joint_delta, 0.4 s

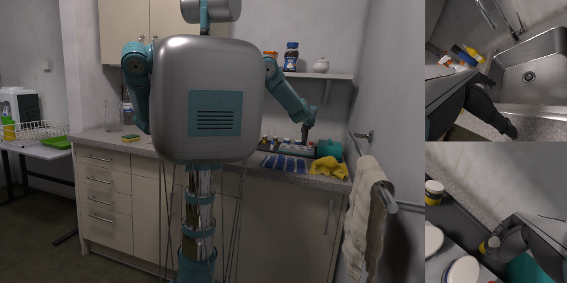R joints 13 49 24 52 41 -52 -7, 382 -727 345, 0 0 -100, 80 -60 0, 22, tips 15 26 125, 21 63 126, 4 63 125. L joints 33 -3 -55 106 -7 -105 53, 408 -39 436, 0 0 -100, -100 0 0, 96, tips 15 12 123, 21 -106 124, 4 -106 125. Torso joints 463. Base. Camera -947 229 706, 93 -27 -25, -26 -96 5

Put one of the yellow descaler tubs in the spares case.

R461529532596502421549485t501509498i499493498m500498499 B500500500
